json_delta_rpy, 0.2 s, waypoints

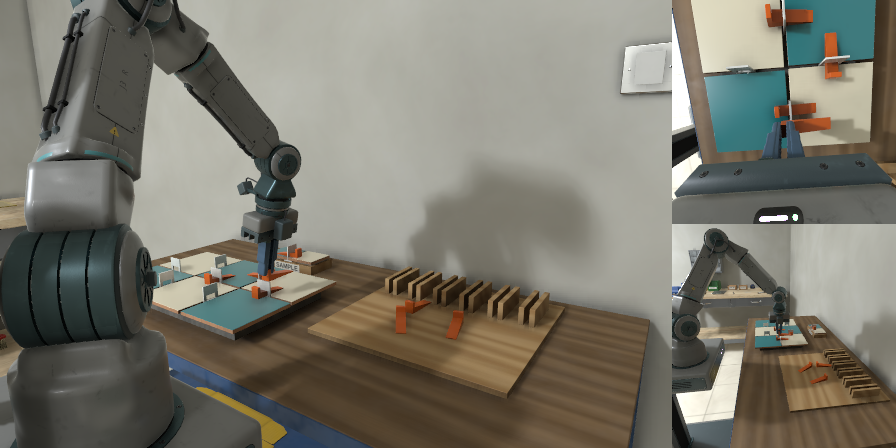R 492 189 924, 0 20 -98, 100 1 0, 7. Base. Camera -132 -457 1202, 78 59 -21, 60 -80 -2

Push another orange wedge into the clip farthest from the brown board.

{"arm": {"position": {"x": -11.9, "y": 51.9, "z": 2.9}, "rotation": {"roll": 0.2, "pitch": 0.0, "yaw": 0.0}, "grip": 0.00}}
